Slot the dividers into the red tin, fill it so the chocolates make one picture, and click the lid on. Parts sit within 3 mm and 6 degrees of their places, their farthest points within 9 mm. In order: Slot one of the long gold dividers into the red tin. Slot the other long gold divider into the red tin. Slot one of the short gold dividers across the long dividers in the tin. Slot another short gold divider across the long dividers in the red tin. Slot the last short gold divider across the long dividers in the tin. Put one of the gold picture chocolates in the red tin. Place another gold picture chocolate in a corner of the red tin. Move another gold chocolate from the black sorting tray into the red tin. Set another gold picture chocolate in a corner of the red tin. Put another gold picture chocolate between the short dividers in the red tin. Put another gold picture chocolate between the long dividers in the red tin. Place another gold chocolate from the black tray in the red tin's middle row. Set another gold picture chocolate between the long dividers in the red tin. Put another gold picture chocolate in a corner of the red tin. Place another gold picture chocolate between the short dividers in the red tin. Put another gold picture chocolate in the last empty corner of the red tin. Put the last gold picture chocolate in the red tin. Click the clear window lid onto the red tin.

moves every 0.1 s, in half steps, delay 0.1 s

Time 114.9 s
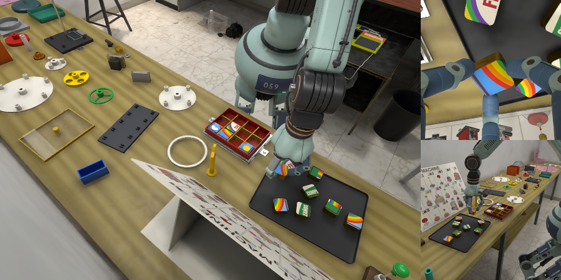C551 R550633337500600499522499403035t500474646i522512646m478513646e562510400

R429492588501430502500
R431500587503430501500
R437508577503430501500
R446512564501430502500
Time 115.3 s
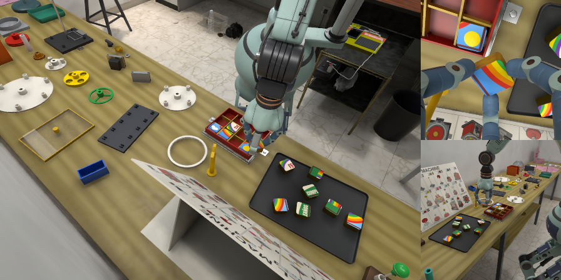C551 R535631355500600499567499426035t500474646i522512646m478513646e557503409

R461520548500430500500
R474526533501432502500
R487526515501450502500
R497518504501468502500
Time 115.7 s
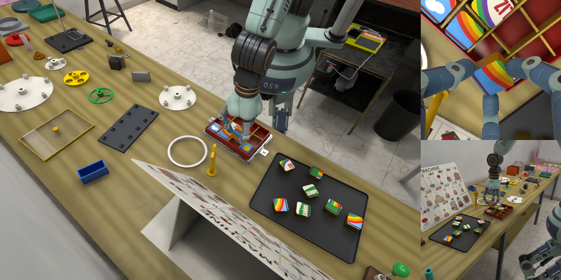C551 R526635366500600499595500469035t500474646i522512646m478513646e552502412

R500510500500484500500
hold
R500500500
hold
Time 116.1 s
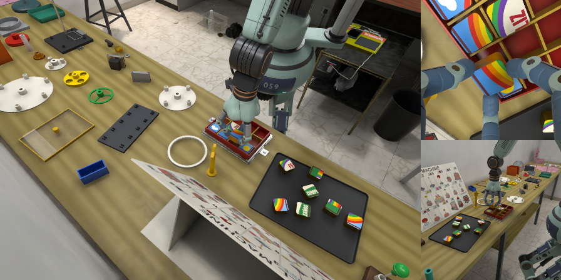C551 R526638367500600500599500484035t500474646i522512646m478513646e551504410

hold
R500502500500498500500
R500506500
R502510499500498500500
R502512499
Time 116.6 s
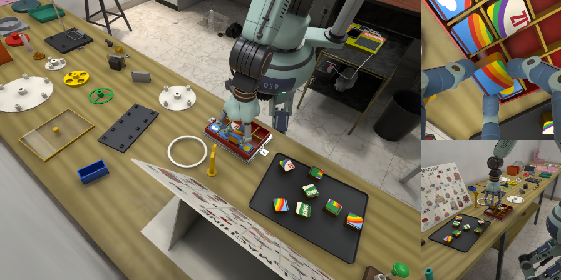C551 R526639367500600500599500485035t500474646i522512646m478513646e551504410

R500514500
R500514500
R500512500
R500508500t500504498i495496498m506497498
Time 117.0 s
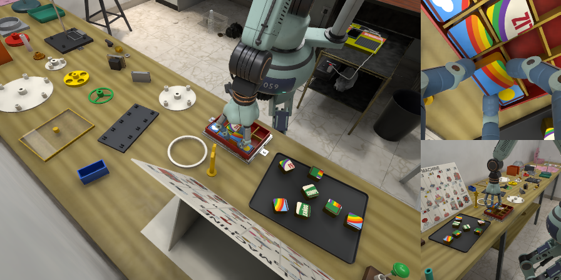C551 R526642366500600500599500485035t500474646i522512646m478513646e550505408

Rt500501499i498499499m502499499
Rt500499500i501501500m499501500
Rt500497500i503502500m497502500
Rt500497500
